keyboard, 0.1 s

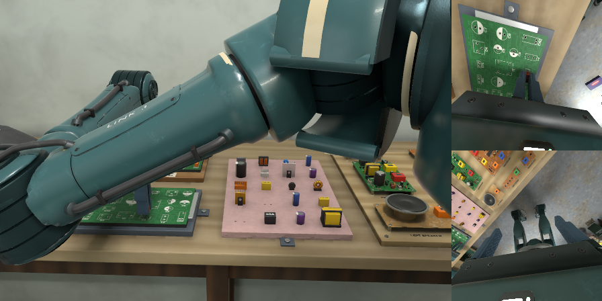R 474 0 446, 0 100 0, 83 0 -55, 110. L -147 339 604, 0 100 0, -5 0 -100, 7. Base. Camera 372, 0 36 93, 100 0 0

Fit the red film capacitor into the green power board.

L> f2 x7
